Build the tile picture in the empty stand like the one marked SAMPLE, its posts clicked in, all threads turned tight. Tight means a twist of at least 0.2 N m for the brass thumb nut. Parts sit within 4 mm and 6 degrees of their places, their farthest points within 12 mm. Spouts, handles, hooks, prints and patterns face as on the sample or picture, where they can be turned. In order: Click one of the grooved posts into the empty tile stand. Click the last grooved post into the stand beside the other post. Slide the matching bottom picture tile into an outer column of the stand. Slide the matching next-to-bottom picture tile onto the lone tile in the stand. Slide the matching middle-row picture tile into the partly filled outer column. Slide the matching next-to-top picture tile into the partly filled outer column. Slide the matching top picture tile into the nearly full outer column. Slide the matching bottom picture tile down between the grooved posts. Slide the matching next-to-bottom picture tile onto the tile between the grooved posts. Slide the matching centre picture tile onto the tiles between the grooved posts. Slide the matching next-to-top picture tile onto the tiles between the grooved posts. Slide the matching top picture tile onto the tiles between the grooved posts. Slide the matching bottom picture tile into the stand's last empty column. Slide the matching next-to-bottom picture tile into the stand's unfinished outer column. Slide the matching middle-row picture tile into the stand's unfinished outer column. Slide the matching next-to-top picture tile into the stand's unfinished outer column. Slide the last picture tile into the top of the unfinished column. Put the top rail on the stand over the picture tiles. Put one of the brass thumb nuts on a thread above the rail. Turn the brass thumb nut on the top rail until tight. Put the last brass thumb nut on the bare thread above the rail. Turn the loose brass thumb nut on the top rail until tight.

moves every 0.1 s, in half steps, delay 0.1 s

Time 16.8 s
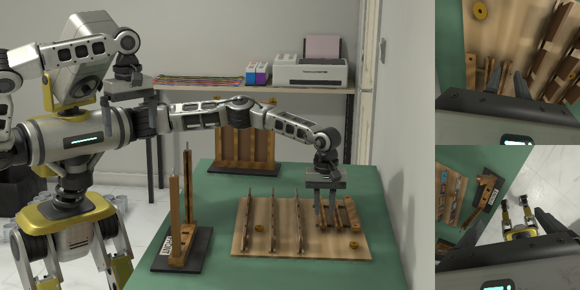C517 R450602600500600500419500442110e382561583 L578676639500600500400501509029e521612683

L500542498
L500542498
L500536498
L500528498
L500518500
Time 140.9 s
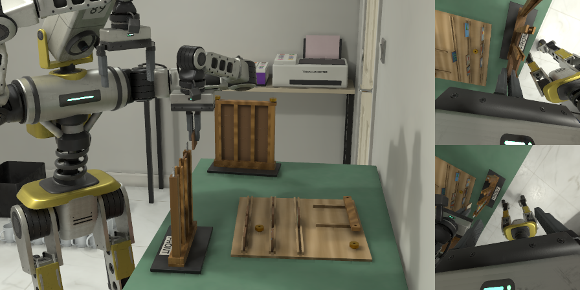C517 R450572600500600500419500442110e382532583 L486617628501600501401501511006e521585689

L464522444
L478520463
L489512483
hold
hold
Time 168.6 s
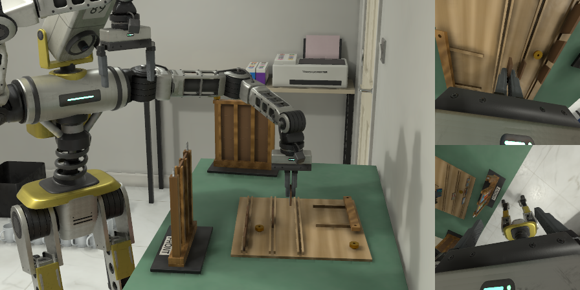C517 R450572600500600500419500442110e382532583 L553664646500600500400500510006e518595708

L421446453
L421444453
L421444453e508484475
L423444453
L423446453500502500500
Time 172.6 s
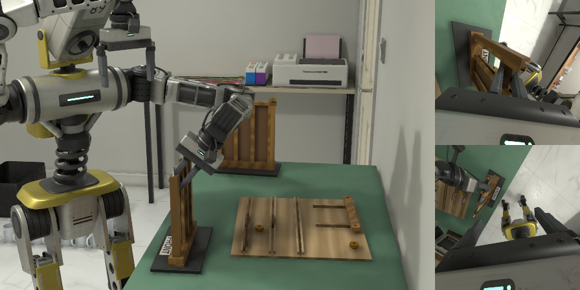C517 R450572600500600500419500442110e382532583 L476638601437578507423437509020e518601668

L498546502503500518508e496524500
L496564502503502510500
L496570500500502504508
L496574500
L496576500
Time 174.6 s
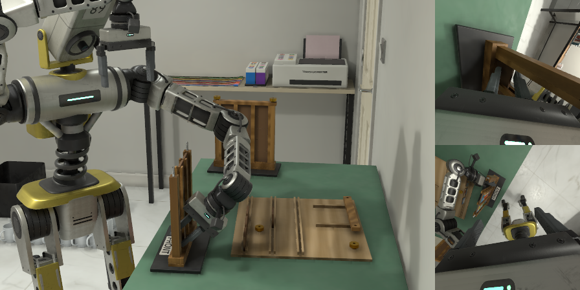C517 R450572600500600500419500442110e382532583 L476676601429570509431428508028e513619666

L518460499500500498496
L537452508499500492500
L553456521497500486496
L565478538496498476500
L565502552498498466500
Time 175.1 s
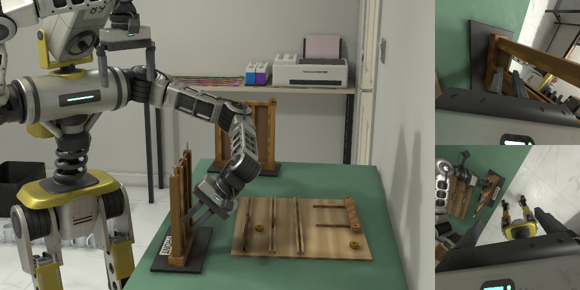C517 R450572600500600500419500442110e382532583 L485666604434575507425434509020e516613670

L564514558498500464500
L566514558496500464500
L566514558496500462500
L566514558498500462500e506470562
L566512558498498464500
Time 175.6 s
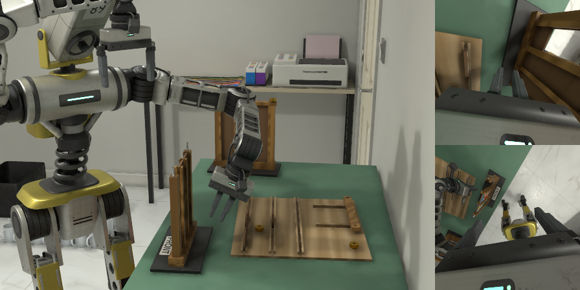C517 R450572600500600500419500442110e382532583 L501669618461592504409460510020e520606687

L566510556496498464500
L564510554496500466500
L557510550498500468500
L545508539498498474500
L530504526499498482500
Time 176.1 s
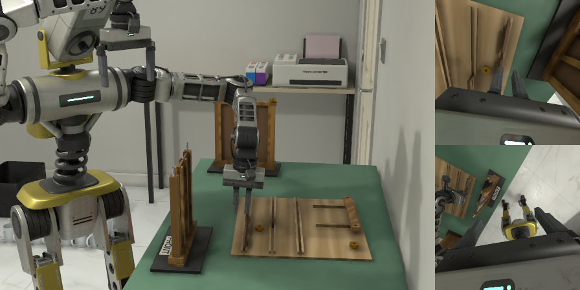C517 R450572600500600500419500442110e382532583 L518672633492600501401492510020e519600703

L515502513499500492500
hold
hold
L500500500
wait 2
L500516498
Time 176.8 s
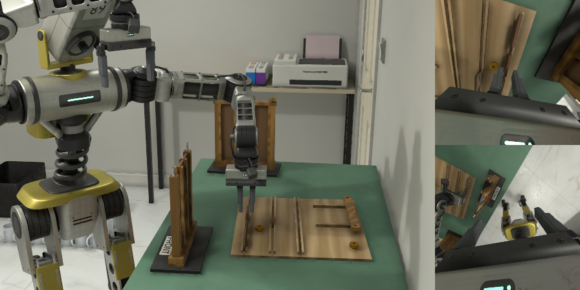C517 R450572600500600500419500442110e382532583 L523672637500600500400500509020e518599706

L500532498
L500544498500502500500
L500544498
L500540500
L500530500
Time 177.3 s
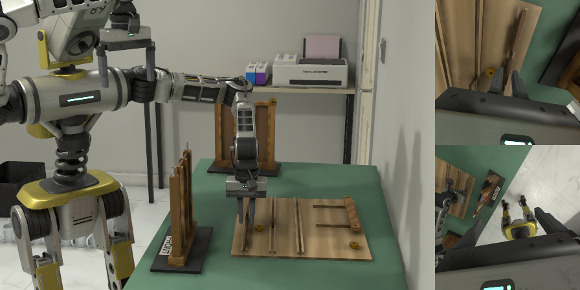C517 R450572600500600500419500442110e382532583 L523682636500600500401500510020e518602704

L500518500
hold
hold
L500500500500500500496
hold
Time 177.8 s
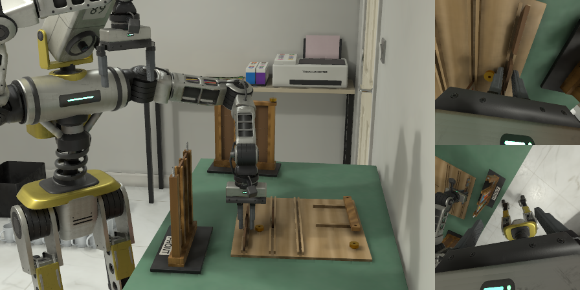C517 R450572600500600500419500442110e382532583 L523685636500600500401500510020e518604703

L500500500500500500496
hold
L500498500500500500497
hold
L500500500500500500497
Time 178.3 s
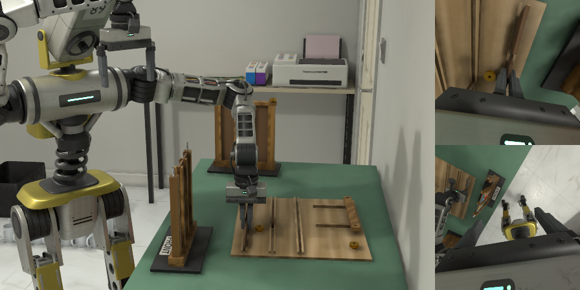C517 R450572600500600500419500442110e382532583 L523685637500600500401500510007e518604703

hold
hold
hold
L500480500
L500458500500500500506
L498432498
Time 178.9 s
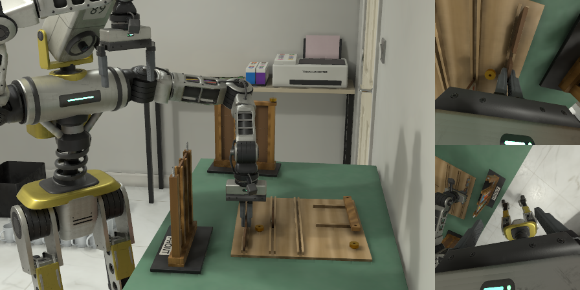C517 R450572600500600500419500442110e382532583 L523682637500600500401500510005e518603704

L492416495
L481410485
L468410476e505478488
L462412470e508476473
L460414466
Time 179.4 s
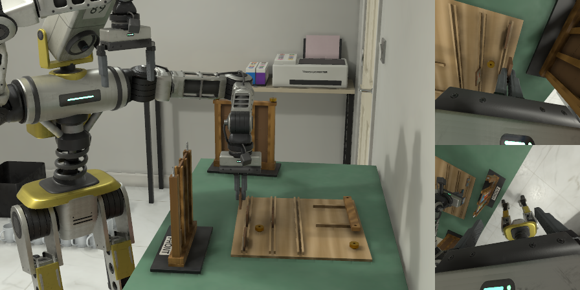C517 R450572600500600500419500442110e382532583 L519662634501600500401501510006e519597705

L458414467
L458412467
L456416467
L452422463
L443430455500502500500
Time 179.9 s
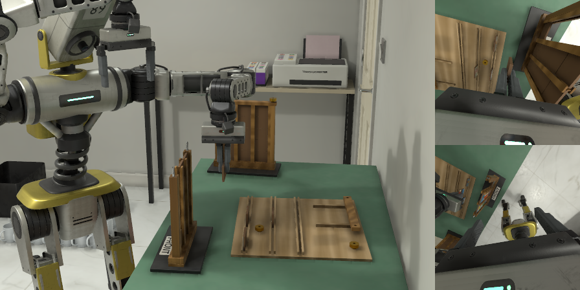C517 R450572600500600500419500442110e382532583 L506636623501600500400501510006e521592695

L437440450
L430454444
L428466442e486466413
L428482444e483462423
L435492448e480472429
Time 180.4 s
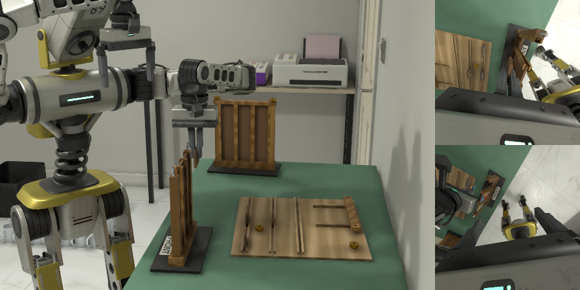C517 R450572600500600500419500442110e382532583 L489623611501600500401501511006e520585673

L449498459e483488445
L466500470e486492461
L481500485e493498480
L494500496
hold
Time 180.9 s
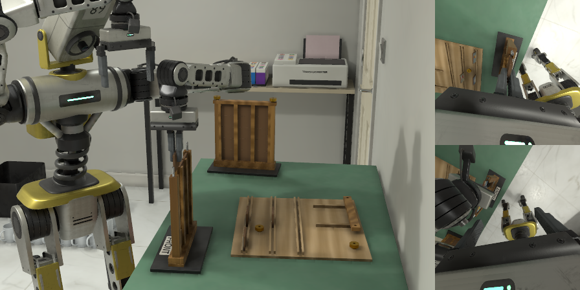C517 R450572600500600500419500442110e382532583 L477622601501600500401501511006e516581660

hold
hold
L500510502500502500508
L500520502
L502526502
L500530500
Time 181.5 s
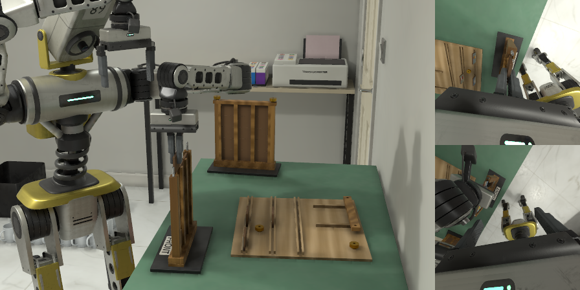C517 R450572600500600500419500442110e382532583 L477623601500600500401501512006e516582660

L500544500
L500558500500500502500
L498556500501500508500
L498544500501500514500
L498524500501500522500
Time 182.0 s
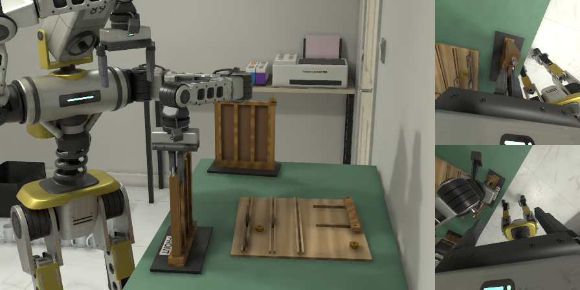C517 R450572600500600500419500442110e382532583 L477635601499600500401499512006e517589662

L496508500504500532508
L496504500504500538508
L496502500504500538508
L496500500504500538508
L496500500504500538508
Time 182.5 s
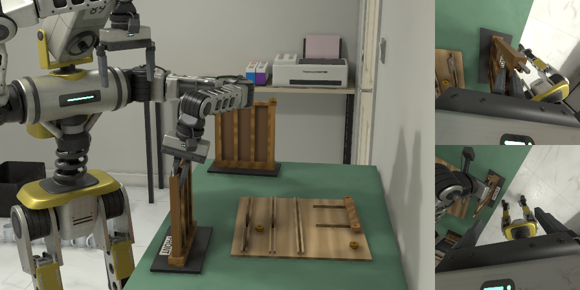C517 R450572600500600500419500442110e382532583 L476639601472596503405472511012e518594666

L496498500504500538508
L498498500505500540508
L498498500505500540508
L498502500504500538508
L498514500504500530508
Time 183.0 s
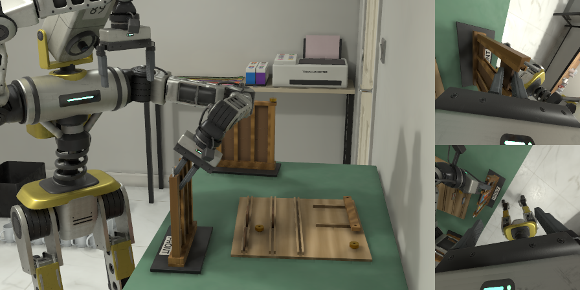C517 R450572600500600500419500442110e382532583 L476638601442581506420441510019e519601669

L498534500503500522508
L498554500503500514500
L498566500502500506508
L496572500
L496570500500500500508
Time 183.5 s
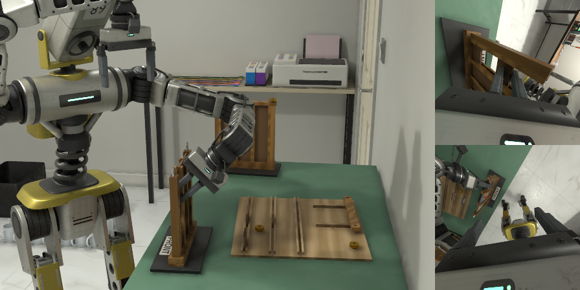C517 R450572600500600500419500442110e382532583 L476648601429570508431428507017e517608669

L496562500e494518496
L496550500498500500508
L496538500
L494528500
L494516500500500502508
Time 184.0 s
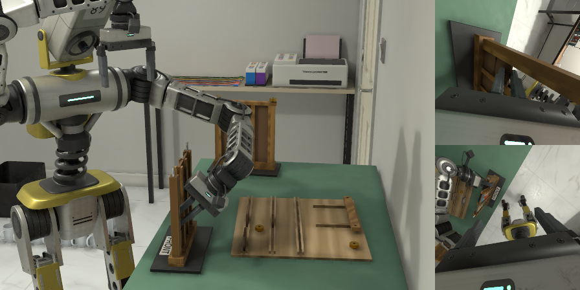C517 R450572600500600500419500442110e382532583 L477663601429570508431428508015e516613668

L496510500502500500508
hold
hold
hold
hold
L496508500500500500513
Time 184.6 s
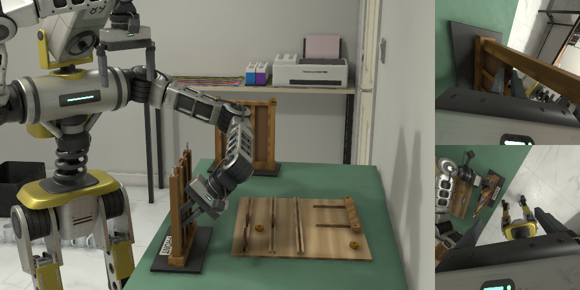C517 R450572600500600500419500442110e382532583 L476664601428569508431428508015e515614668

hold
hold
L500498500
L504488500
L512468499
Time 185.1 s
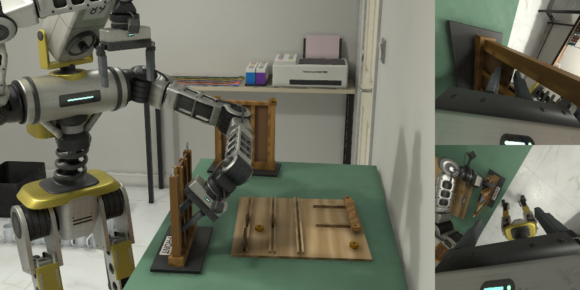C517 R450572600500600500419500442110e382532583 L476665601428569508431428508028e515614668

L528456504500500496496
L549456517499500490500
L568472536499500484496
L580502555498500476500
L582522569496500470500
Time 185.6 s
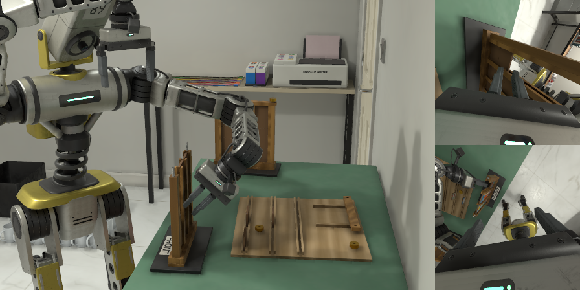C517 R450572600500600500419500442110e382532583 L484657604432573507427432508020e518608673

L583528573496500468500
L583528573498500468500
L583526573498500468500
L585526571498500468500
L585526571498500468500
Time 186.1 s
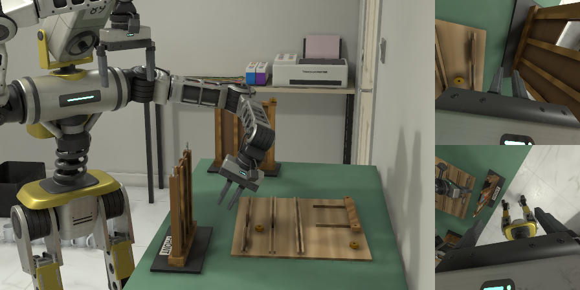C517 R450572600500600500419500442110e382532583 L506662623455589505411455509020e520603693

L585524571496500468500
L585524573496498468500
L583524571498498470500
L578522565498500472500
L566518554498500476500
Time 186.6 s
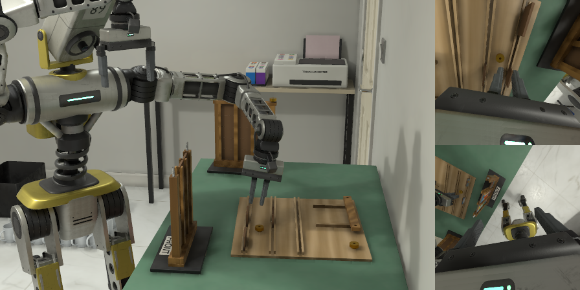C517 R450572600500600500419500442110e382532583 L532669644486599501401486509020e517599710

L549512541499500480500
L528506524499500488500
L511502509
hold
L500502500
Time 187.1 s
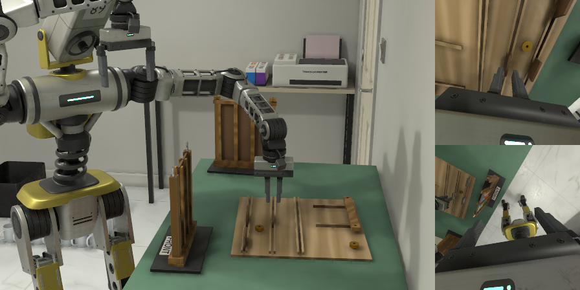C517 R450572600500600500419500442110e382532583 L543672654500600500400500510020e515597717

hold
L500500500
hold
hold
L498516498
L498532498
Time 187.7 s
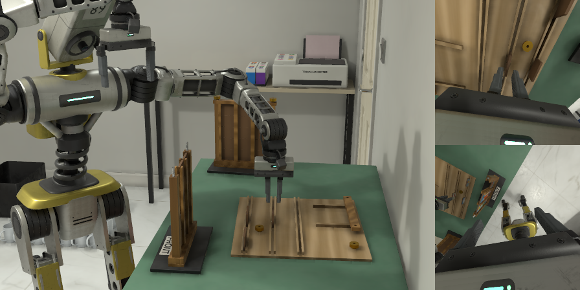C517 R450572600500600500419500442110e382532583 L543673654500600500400500510020e515597717

L498544500
L500544500
L500540500498500500500
L500532500e503500492
L500518500e503498492
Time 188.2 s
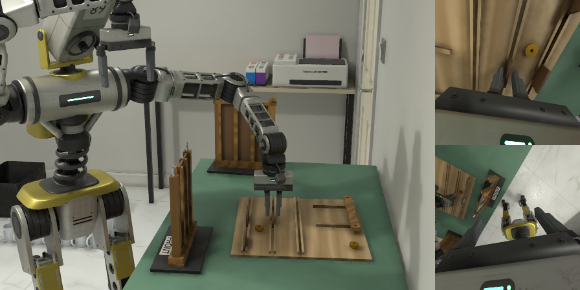C517 R450572600500600500419500442110e382532583 L543684654500600500400500510020e515600714

hold
hold
L500500502500500500496
hold
L500500500500500500496
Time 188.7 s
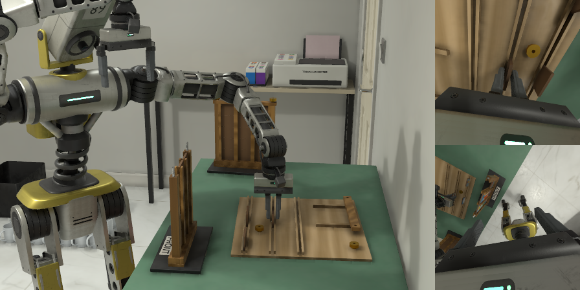C517 R450572600500600500419500442110e382532583 L543685654500600500400500510016e516600713

hold
L500500500500500500497
hold
L500500500500500500497
hold
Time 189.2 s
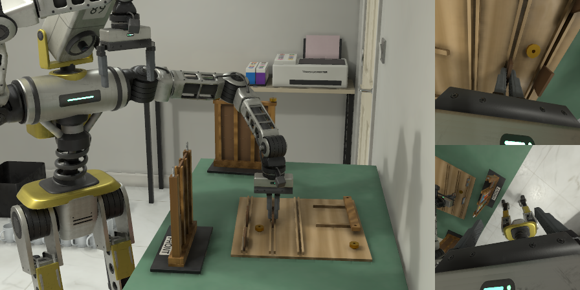C517 R450572600500600500419500442110e382532583 L543685654500600500400500510008e516600713

hold
hold
L500478500
L498454498500500500506
L494430494
L485416489
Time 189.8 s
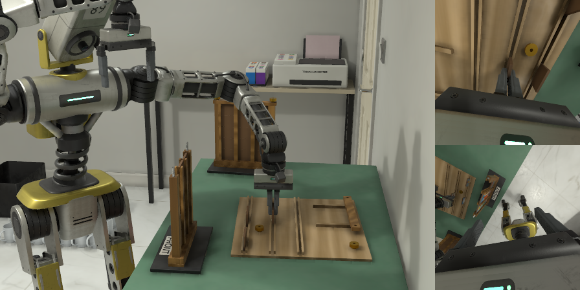C517 R451572600500600500419500442110e382532583 L543682653500600500400500510005e515598715

L464418472
L445428455
L435436448
L432438446
L432438446
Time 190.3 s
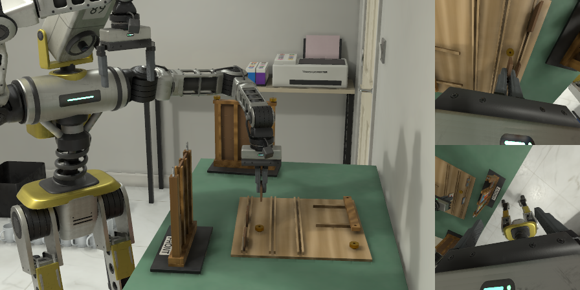C517 R450572600500600500419500442110e382532583 L532660645500600500400500510006e516595715

L432440446500502500500
L432440444
L432438444e516490437
L430438446
L433438448
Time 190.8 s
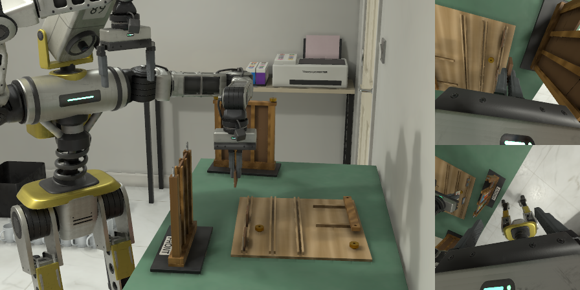C517 R450572600500600500419500442110e382532583 L513643630501600499401501510006e520595701

L432440446
L432442444
Re500500500 L428448442e496474410
L424456441e488456411
L426470441502502500500e482456413
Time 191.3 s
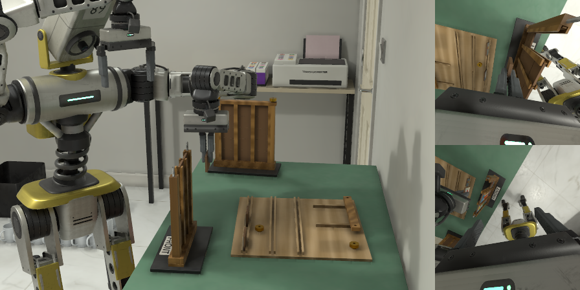C517 R450572600500600500419500442110e382532583 L494627615501600500401501510006e521590679

L432482444e479458425
L447492457e483472447
L462498470e486488461
L481500485
hold
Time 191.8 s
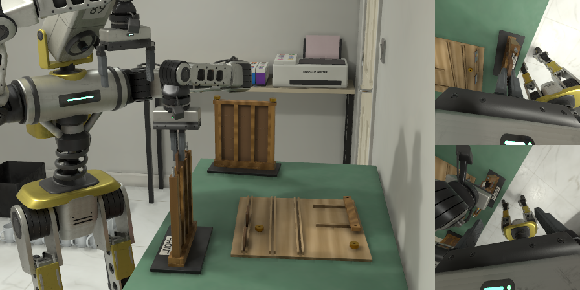C517 R450572600500600500419500442110e382532583 L479622602501600501401501511006e516581661

L500500500
hold
hold
hold
L500510500498500502508
L500520500
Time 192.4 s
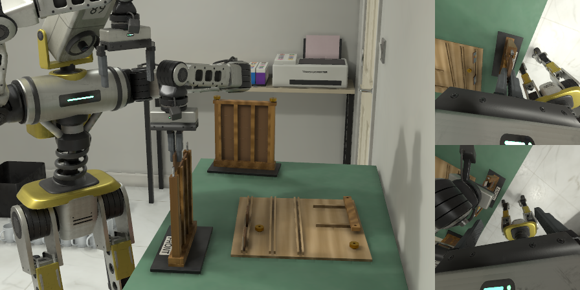C517 R450572600500600500419500442110e382532583 L477622601501600500401501511006e516581660

L500528500498500502500
L500534500
L500550500
L498564500
L498556500501500508500
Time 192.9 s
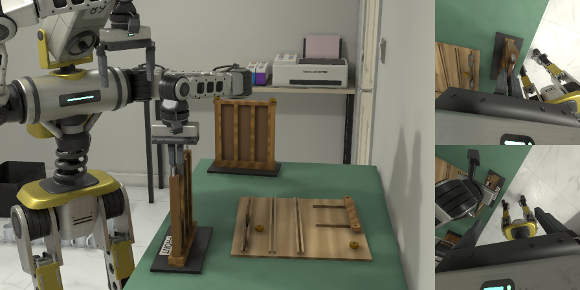C517 R450572600500600500419500442110e382532583 L477631601499600499401499511006e517585661

L498536500501500520500
L496516500502500530500
L494506500504500536508
L494504500505500540508
L494502500505500540508
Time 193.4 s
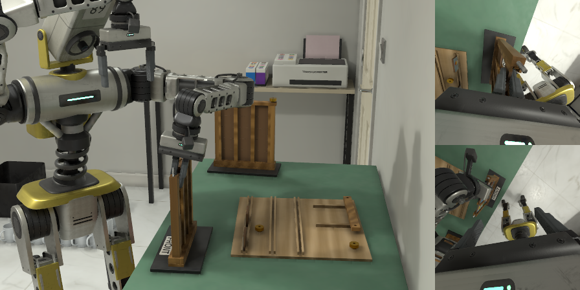C517 R450572600500600500419500442110e382532583 L477639601477597501403477511010e518592665

L494500500505500540508
L496500500505500542508
L496498500505500542508
L496498500505500540508
L498500500505500540508
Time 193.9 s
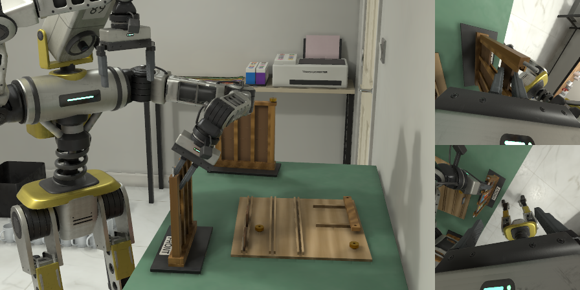C517 R450572600500600500419500442110e382532583 L476638601445584505417445510018e519599669

L498506500504500536508
L498534500504500524508
L498562500503500514508
L496566500
L496554500500500502508
